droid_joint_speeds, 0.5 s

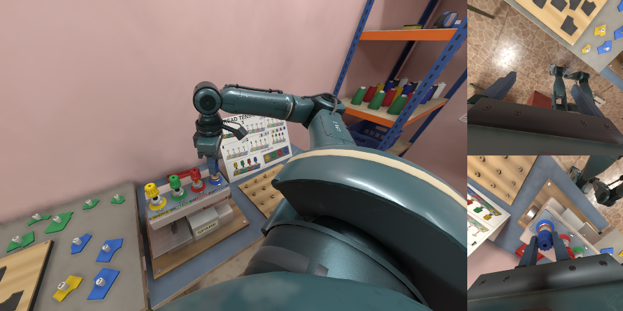R joints 90 74 -79 123 96 -100 -164, 360 -311 1022, 1 0 -100, -55 84 0, 29. L joints -6 114 25 123 120 -91 40, 323 329 1111, 0 0 -100, 0 -100 0, 110. Torso joints 397. Base. Head -51 37. Camera 84 -68 1339, 50 -62 -60, -78 -63 0

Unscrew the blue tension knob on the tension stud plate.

[0.00, 0.01, 0.00, 0.00, 0.00, 0.01, -0.01, 0.60, 0.00, 0.00, 0.00, 0.00, 0.00, 0.00, 0.00, 0.00, 0.000, 0.000, 0.000, 0.000, 0.00, 0.00]
